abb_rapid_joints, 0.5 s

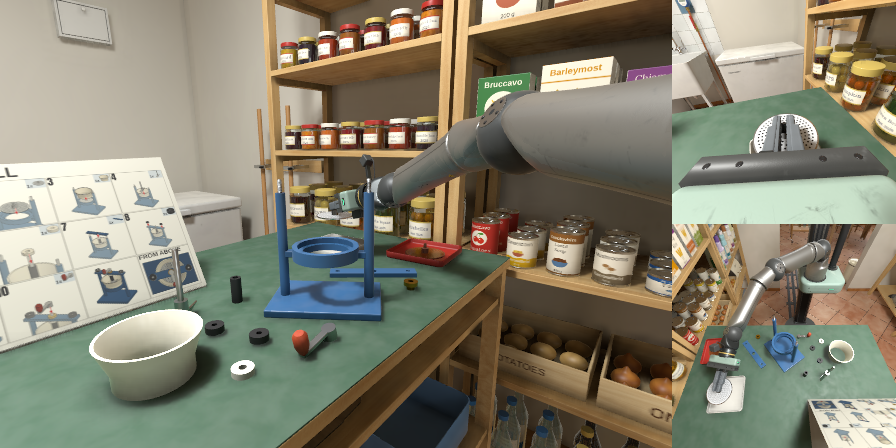R joints 51 81 35 39 71 17 65, 800 -504 123, 94 -18 -28, -19 -98 0, 7. Torso joints 579. Base. Camera 166 212 292, 65 -73 -22, -75 -66 -2
MoveAbsJ [50.8,81.2,34.9,38.6,71.2,17.4,65.0], vmax, fine, tool0;
g_MoveTo 7.0;
Set_torso [578.7];
Set_base [0.0,0.0,0.0];

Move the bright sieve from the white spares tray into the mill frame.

MoveAbsJ [55.4,76.9,42.3,47.8,75.2,12.9,56.0], vmax, fine, tool0;
g_MoveTo 0.0;
Set_base [-0.2,0.0,0.0];
